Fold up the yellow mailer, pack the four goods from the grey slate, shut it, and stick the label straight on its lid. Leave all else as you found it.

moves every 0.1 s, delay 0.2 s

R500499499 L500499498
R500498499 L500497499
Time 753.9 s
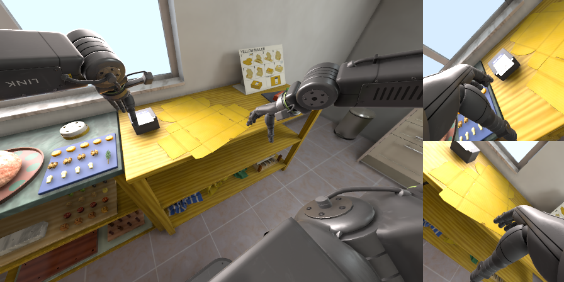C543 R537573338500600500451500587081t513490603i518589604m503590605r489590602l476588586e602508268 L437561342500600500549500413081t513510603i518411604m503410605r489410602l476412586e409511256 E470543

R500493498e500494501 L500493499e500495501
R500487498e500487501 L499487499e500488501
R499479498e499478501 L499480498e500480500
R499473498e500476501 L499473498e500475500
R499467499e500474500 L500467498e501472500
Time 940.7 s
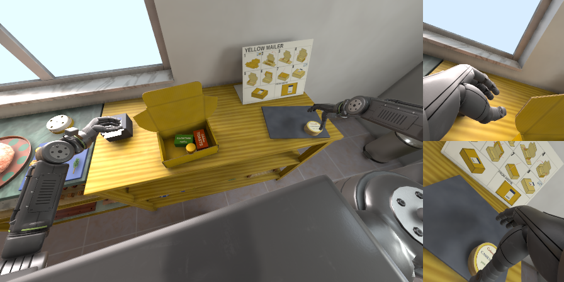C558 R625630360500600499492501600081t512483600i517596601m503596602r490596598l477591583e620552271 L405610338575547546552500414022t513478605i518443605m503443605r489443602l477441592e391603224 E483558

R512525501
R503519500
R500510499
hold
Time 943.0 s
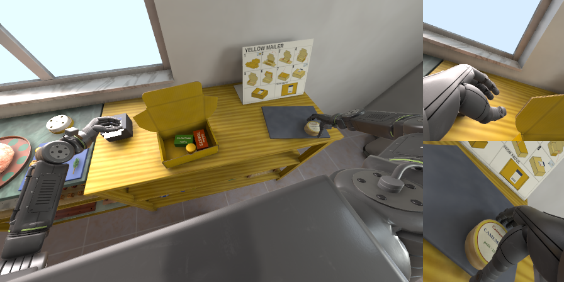C558 R634649361500600500492500600081t512483600i517596601m503596602r490596598l477591583e614560285 L405610338575547546552500414022t513478605i518443605m503443605r489443602l477441592e391603223 E483558

hold
Rt500505503i500494503m500496503r500497502l500493504
hold
Rt500505503m500495503r500497502
Rt500506502i500496502m500494501r500496502l499496502
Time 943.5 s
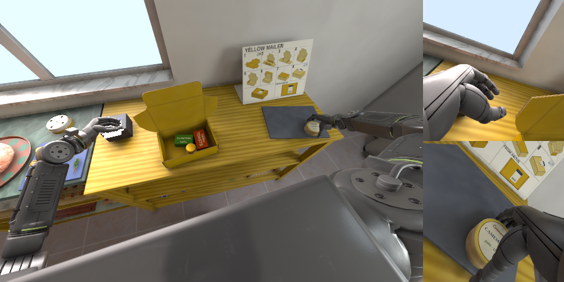C558 R634650361500600500492500600081t512486602i517592603m503593604r490594600l477585587e614560285 L405610338575547546552500414022t513478605i518443605m503443605r489443602l477441592e391603224 E483558

Rt500506502i500497502m500494501r500496502l499495502
Rl499495502
Ri500496501m500494500r500497501l500494502
Rt500497499i500501499m500495500r500494500l500495500
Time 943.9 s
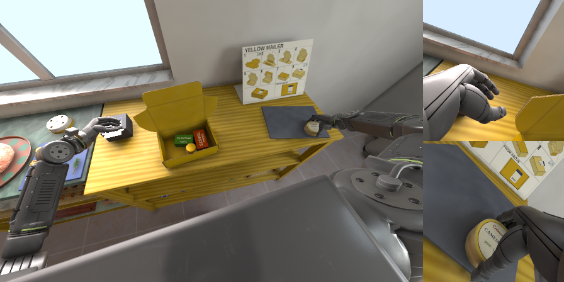C558 R634650361500600500492500600081t512492604i517589604m503587605r490590602l477576591e614560285 L405610338575547546552500414022t513478605i518443605m503443605r489443602l477441592e391603224 E483558

Rm500495500
Rm500494500r500495500
Rr500495500l499497500
Rm500499500r500494500l500495500
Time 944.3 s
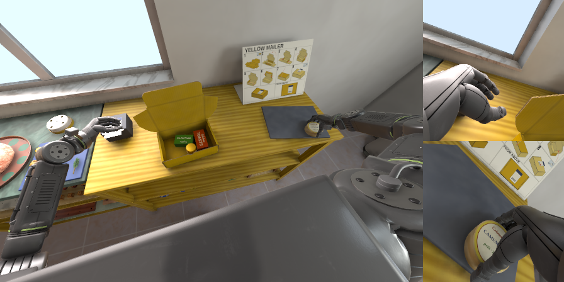C558 R634649361500600500492500600081t512489603i517587605m503581605r490584602l477571592e614560285 L405610338575547546552500414022t513478605i518443605m503443605r489443602l477441592e391603224 E483558

Rt500506502i500498501r500496500l500509499
Rt500511503i500496501m500499500
Rt500514503i500494501m500497500
Ri500495501m500495500
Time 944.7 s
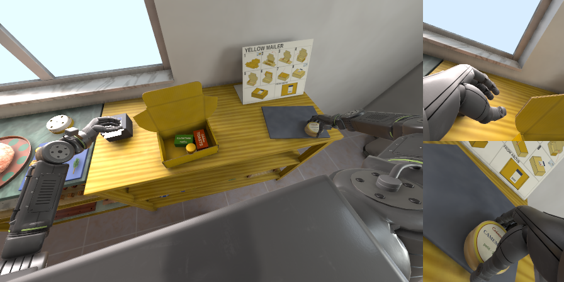C558 R634650361500600500492500600080t513490603i517585605m503581605r490579602l477577591e614560285 L405610338575547546552500414022t513478605i518443605m503443605r489443602l477441592e391603224 E483558

Rt500512502i500493501m500490500r500497500l500499501
hold
Rt499510502m500489500r500496500
Rr500498500
hold
Rt499512503i500497501m501492500
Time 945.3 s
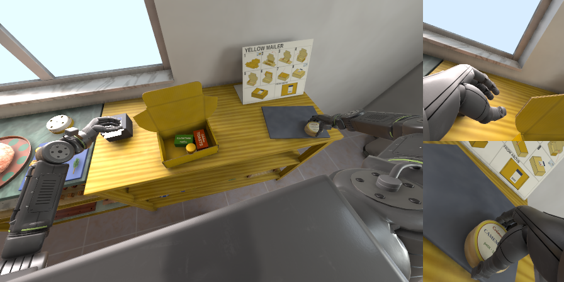C558 R634650361500600500492500600075t513493604i517581606m503580605r490577602l477577591e614560285 L405610338575547546552500414022t513478605i518443605m503443605r489443602l477441592e391603224 E483558

hold
hold
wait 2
R500493499
R499482499
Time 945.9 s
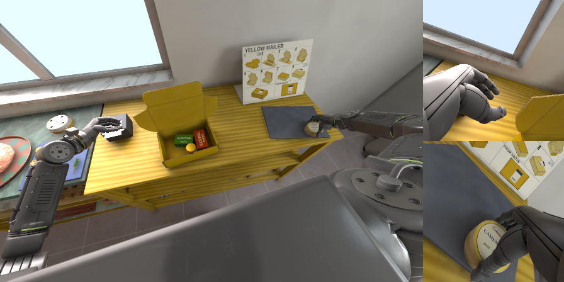C558 R634649361500600500492500600077t513491604i517582606m503580605r490577602l477577591e614560285 L405610338575547546552500414022t513478605i518443605m503443605r489443602l477441592e391603224 E483558

R497468499
R493455498501499500500
R482454495501496500500
R465463491500493500500t498513503
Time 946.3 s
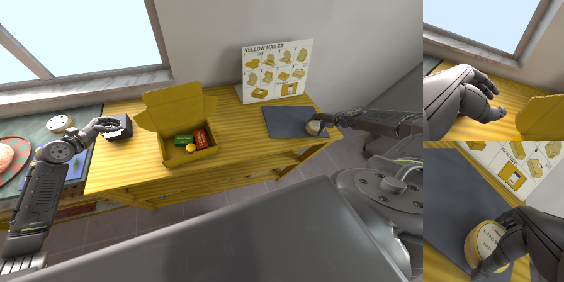C558 R633645361500600500492500600077t513491604i517582606m503580605r490577602l477577591e615557283 L405610338575547546552500414022t513478605i518443605m503443605r489443602l477441592e391603223 E483558

R450476488500490500500
R439487487500488500500
R433494486500487500500
R431497485500486501500
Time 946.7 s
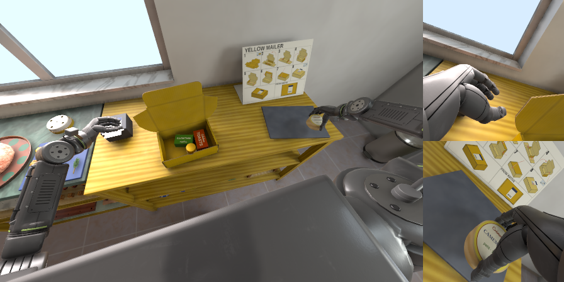C558 R624633359500600500486500599078t512491604i517582606m504580605r490577602l477577591e619551274 L405610338575547546552500414022t513478605i518443605m503443605r489443602l477441592e391603224 E483558

R430498484500486501500
R430498484500486501500
R430498483500487500500
R430498484499487500500
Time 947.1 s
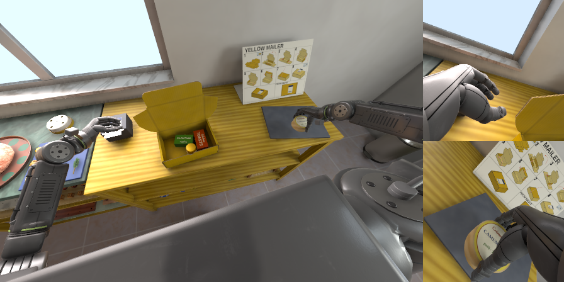C558 R600631355501600501469500595077t512491604i517582606m504580605r490577602l477577591e621549270 L405610338575547546552500414022t513478605i518443605m503443605r489443602l477441592e391603224 E483558

R430498484500487500500
R430498484500486501500
R431498484500486501500
R431498484500486501500
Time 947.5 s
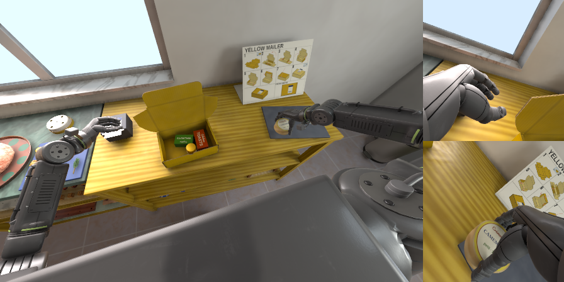C558 R577631350501600500455500589077t512491604i517582606m504580605r490577602l477577591e620550274 L405610338575547546552500414022t513478605i518443605m503443605r489443602l477441592e391603224 E483558

R432497485500487500500
R431497485500487500500
R432497485500487500500
R432498484500486501500
